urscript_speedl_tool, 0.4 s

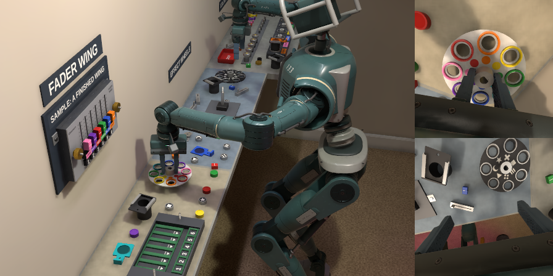R 133 867 2106, 0 100 0, 25 0 97, 110. L -123 975 1386, 0 100 1, -100 0 -2, 29. Base. Camera 1885, 0 53 85, 100 0 0

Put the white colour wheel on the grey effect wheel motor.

speedl(in_tool([0.000, 0.000, 0.000, 0.00, 0.00, 0.00]), a=5) # right
rq_move(0) # right
speedl(in_tool([-0.047, -0.013, -0.177, 0.00, 0.00, 0.17]), a=5) # left
rq_move(210) # left
set_base([0.000, 0.000, 0.000])
